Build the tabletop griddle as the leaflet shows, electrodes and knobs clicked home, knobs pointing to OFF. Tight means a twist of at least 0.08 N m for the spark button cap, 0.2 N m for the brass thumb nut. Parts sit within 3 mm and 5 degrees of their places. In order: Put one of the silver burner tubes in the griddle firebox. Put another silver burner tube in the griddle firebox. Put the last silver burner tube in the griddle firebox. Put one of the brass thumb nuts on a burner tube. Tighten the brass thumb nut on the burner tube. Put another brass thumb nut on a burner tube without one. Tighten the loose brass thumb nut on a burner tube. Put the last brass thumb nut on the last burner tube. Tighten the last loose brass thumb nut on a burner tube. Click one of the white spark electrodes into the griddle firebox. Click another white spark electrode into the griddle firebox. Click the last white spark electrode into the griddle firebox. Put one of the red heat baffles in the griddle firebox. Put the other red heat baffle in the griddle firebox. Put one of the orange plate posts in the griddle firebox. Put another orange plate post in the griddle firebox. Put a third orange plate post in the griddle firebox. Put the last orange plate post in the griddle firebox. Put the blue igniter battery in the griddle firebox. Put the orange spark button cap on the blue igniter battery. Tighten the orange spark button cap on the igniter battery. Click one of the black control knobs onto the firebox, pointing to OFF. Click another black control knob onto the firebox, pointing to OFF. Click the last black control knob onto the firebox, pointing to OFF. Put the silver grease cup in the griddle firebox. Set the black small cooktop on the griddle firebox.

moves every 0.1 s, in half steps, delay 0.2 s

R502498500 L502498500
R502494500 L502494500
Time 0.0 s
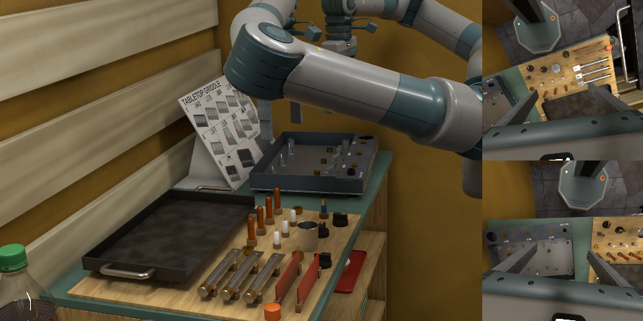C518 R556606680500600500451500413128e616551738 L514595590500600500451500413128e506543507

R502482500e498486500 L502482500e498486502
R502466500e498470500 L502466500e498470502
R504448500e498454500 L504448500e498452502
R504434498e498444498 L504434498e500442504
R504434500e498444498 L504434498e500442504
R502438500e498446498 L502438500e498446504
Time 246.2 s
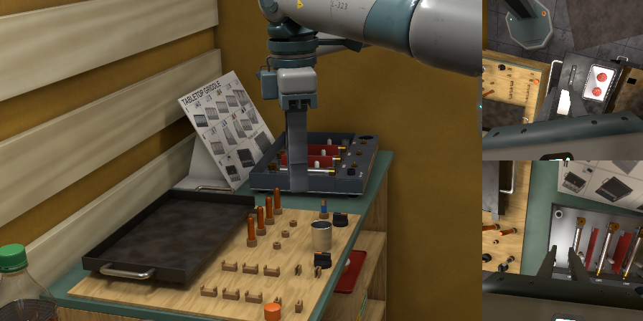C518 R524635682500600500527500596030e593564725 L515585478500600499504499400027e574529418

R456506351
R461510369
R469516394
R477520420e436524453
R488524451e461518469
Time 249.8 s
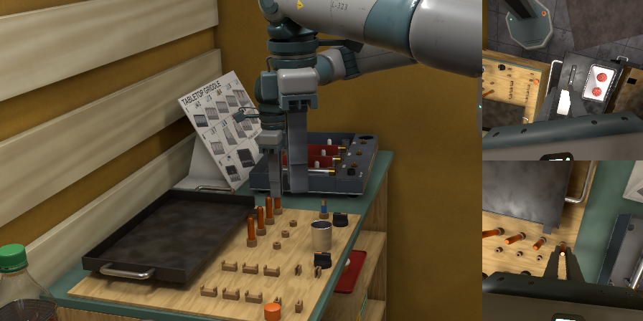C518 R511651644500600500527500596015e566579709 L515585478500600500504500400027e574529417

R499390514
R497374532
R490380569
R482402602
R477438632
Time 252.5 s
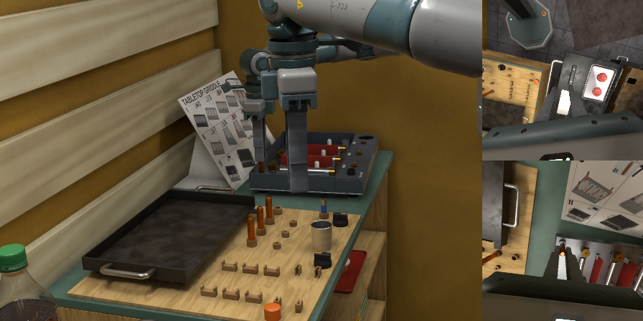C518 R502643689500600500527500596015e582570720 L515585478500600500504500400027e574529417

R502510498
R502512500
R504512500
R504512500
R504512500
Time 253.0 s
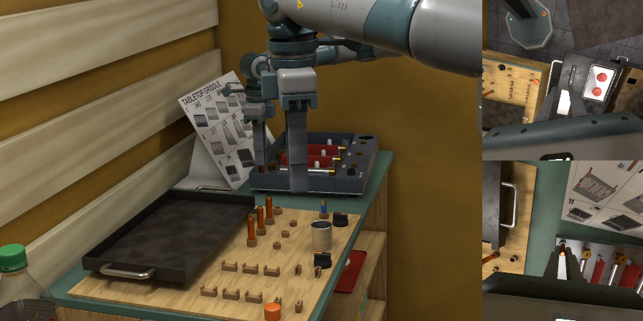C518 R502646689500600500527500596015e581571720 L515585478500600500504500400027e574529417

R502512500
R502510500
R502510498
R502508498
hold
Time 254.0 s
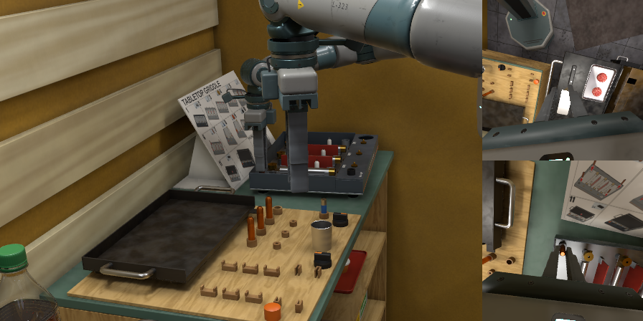C518 R502650689500600500527500596030e581572719 L515585478500600500504500400027e574529417

R502494500
R502484500
R502470498
R503446486
R503426466500498500500
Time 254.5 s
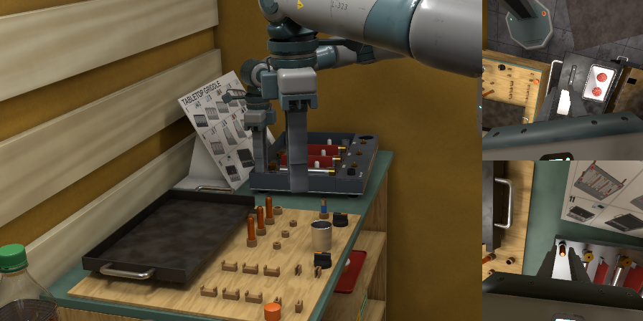C518 R502649689500600500527500596030e581571720 L515585478500600500504500400027e574529417

R506424423500484500500
R510438379500468500500
R511460345500444500500e435504463
R512476330500426500500e422510452
R512488326500416500500e413516441
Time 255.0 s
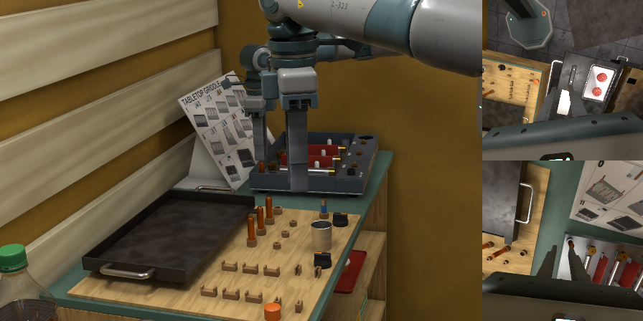C518 R503637677500600500517500598030e576570717 L515585478500600499504499400027e574529417

R514498328500414498500e410518435
R513504342500424498500e414524431
R513510361500440498500e422524432
R509516387498460500500
R507522411498476500500
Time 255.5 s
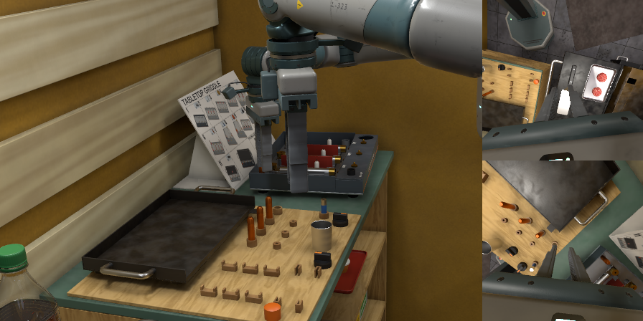C518 R505636643500600501464499593030e560573705 L515585477500600500504500400027e574529417

R505526443
R506524469
R503516490
hold
R502502500
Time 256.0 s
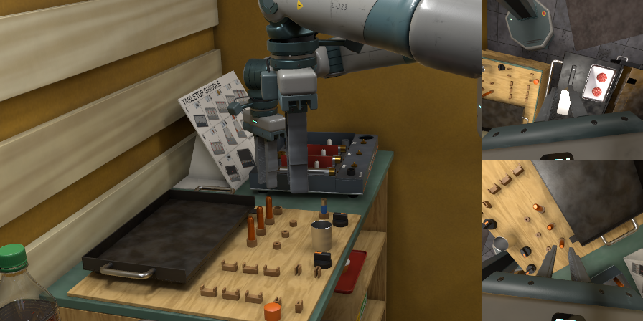C518 R505640629500600500451500587030e554577699 L515585477500600500504500400027e574529417

hold
hold
hold
R502510500
R502524500
R502544500
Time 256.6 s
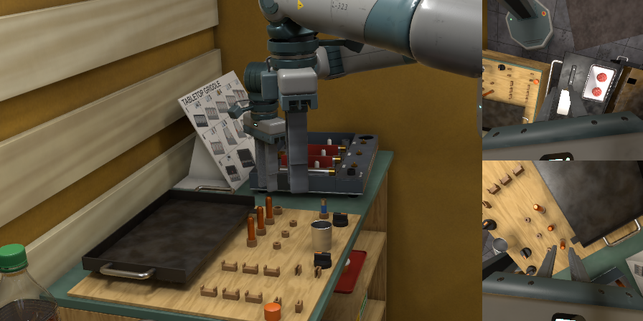C518 R505642629500600500451500587030e554577699 L515585477500600500504500400027e574529417

R502554502
R502552502
R502540502
hold
R504510500
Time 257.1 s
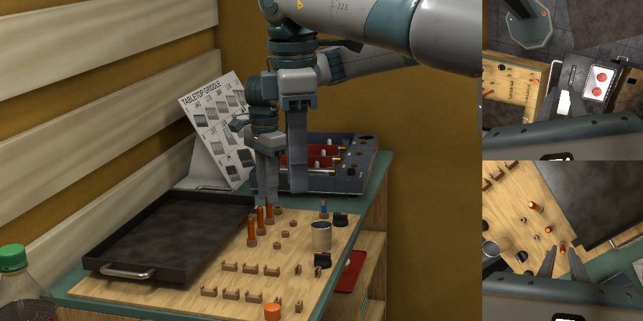C518 R505651629500600500451500587030e555582698 L515585477500600500504500400027e574529417

hold
hold
R502498500
hold
R502498500500500500470
hold
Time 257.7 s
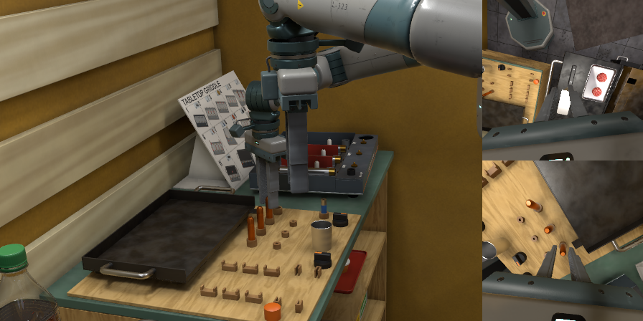C518 R506652629500600500451500587030e555582698 L515585477500600500504500400027e574529417

hold
hold
R502490500
R502480500
R502454500
R502426502
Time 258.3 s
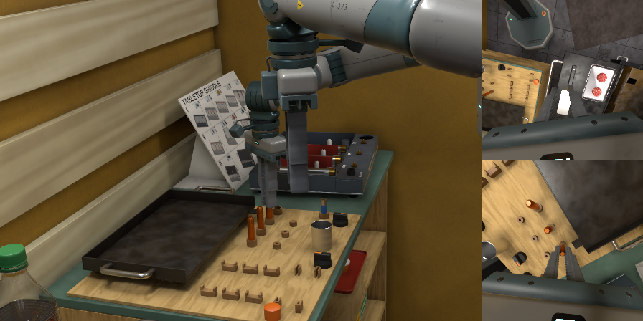C518 R506652629500600500451500587015e555582698 L515585477500600500504500400027e574529417

R503396516
R507374538
R512378573500498500500
R519398611500496500500e559436565
R524430643500490500500
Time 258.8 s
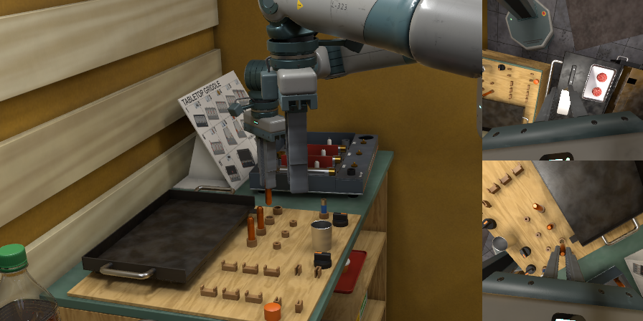C518 R506638631500600500451500587015e555576700 L515585477500600500504500400027e574529417

R525458661500486500500
R526478666500480500500
R526490668502474500500
R526494670502470500500
R528496670502468500500
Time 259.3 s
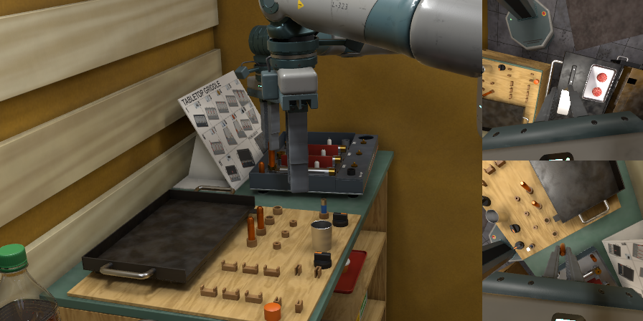C518 R510624660500600499444500583015e576565718 L515585478500600500504500400027e574529417

R528496670502468500500
R528498670502466500500
R528498668502466500500
R526498668502466500500
R526496670502466500500
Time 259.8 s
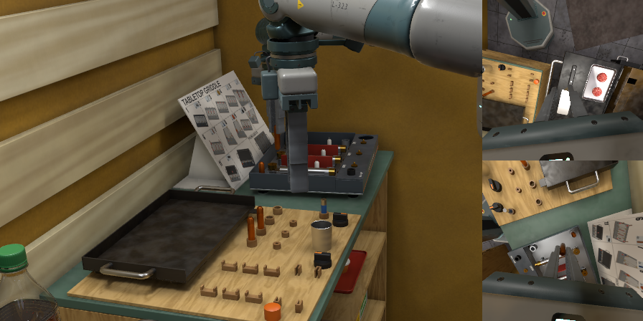C518 R515624694500600499427500568015e596560726 L515585478500600500504500400027e574529417

R528496670502466500500
R528496668502466502500
R528496668502466502500
R528498668502468502500
R526498668502468500500
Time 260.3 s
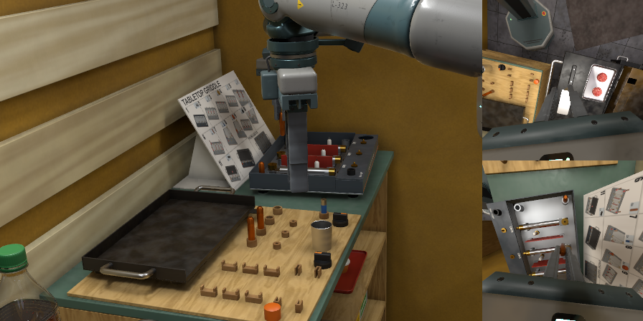C518 R520623728500600499413500549015e606557729 L515585478500600500504500400027e574529417

R526506666502472500500
R525516662502476500500
R524534647502482500500e451514488
R520554627
R516566593504494500500
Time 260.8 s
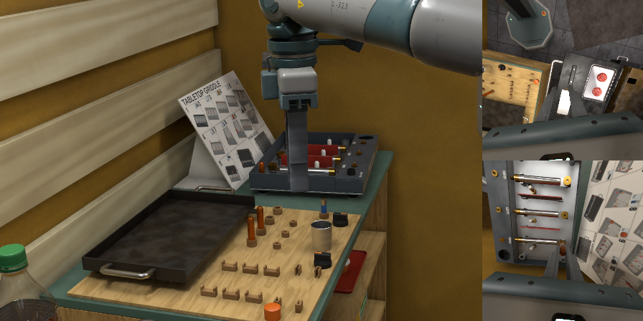C518 R525625762500600499405500531015e602558728 L515585478500600500504500400027e574529417

R511570561504496500500
R507562532
R503548512
R502528504
R502514500
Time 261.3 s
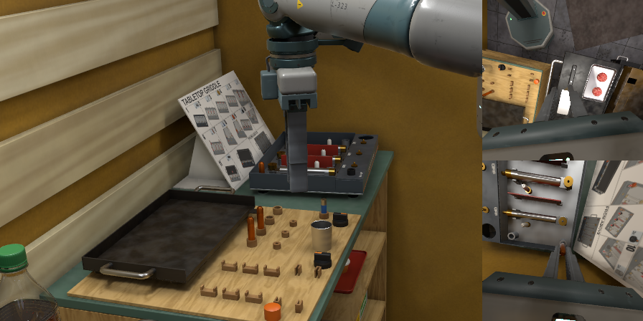C518 R527637778500600499404500527015e595562726 L515585478500600499504499400027e574529417

hold
hold
hold
hold
hold
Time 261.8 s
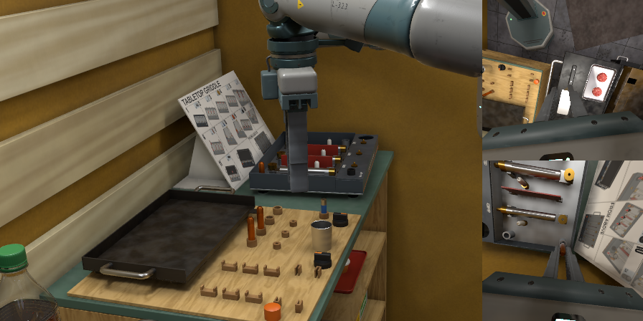C518 R527641778500600500404500527015e594564726 L515585478500600499504499400027e574529417

R502496496
R502494494
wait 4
R504500498
R504506498
R504510498
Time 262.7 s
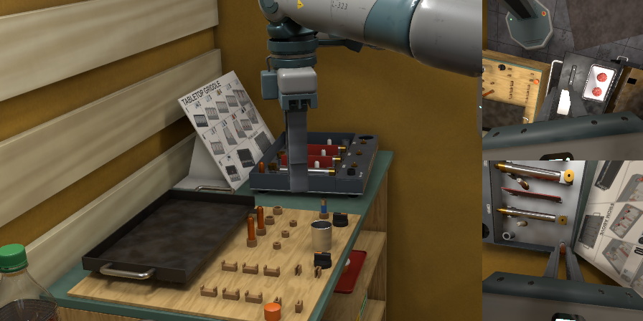C518 R527641778500600500404500527015e594564726 L515585478500600499504499400027e574529417

R502510498
R502510498
R502510498
R502510498
R504510498
